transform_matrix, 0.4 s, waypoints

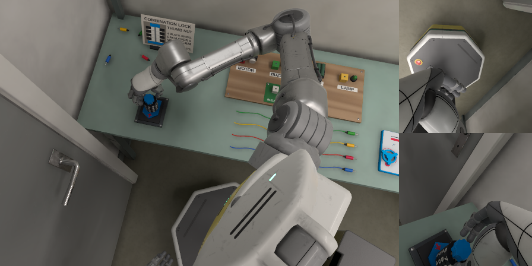R 523 -241 902, 0 0 -100, 68 73 0, 44, tips 14 20 134, 25 82 136, 7 79 135, -11 43 71. L 216 181 728, -13 -99 2, 16 0 99, 104, tips 9 10 133, 25 -112 135, 6 -113 135, -11 -113 131. Base. Camera 162 35 1920, 14 -25 -96, -85 -52 1
right matrix: -0.732 0.681 0.000 0.523 0.681 0.732 -0.001 -0.241 -0.001 -0.001 -1.000 0.902; gripper: 0.044; thumb: 0.014 0.020 0.134; index: 0.025 0.082 0.136; middle: 0.007 0.079 0.135; ring: -0.011 0.043 0.071
left matrix: 0.979 0.160 -0.127 0.216 -0.128 -0.005 -0.992 0.181 -0.159 0.987 0.016 0.728; gripper: 0.104; thumb: 0.009 0.010 0.133; index: 0.025 -0.112 0.135; middle: 0.006 -0.113 0.135; ring: -0.011 -0.113 0.131
base: 0.000 0.000 0.000

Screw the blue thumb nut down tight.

right matrix: -0.999 0.048 -0.001 0.524 0.048 0.999 -0.010 -0.242 0.001 -0.010 -1.000 0.901; gripper: 0.040; thumb: 0.014 0.024 0.134; index: 0.025 0.081 0.135; middle: 0.007 0.078 0.135; ring: -0.011 0.044 0.071
left matrix: 0.979 0.160 -0.127 0.216 -0.128 -0.006 -0.992 0.181 -0.159 0.987 0.015 0.728; middle: 0.007 -0.113 0.135
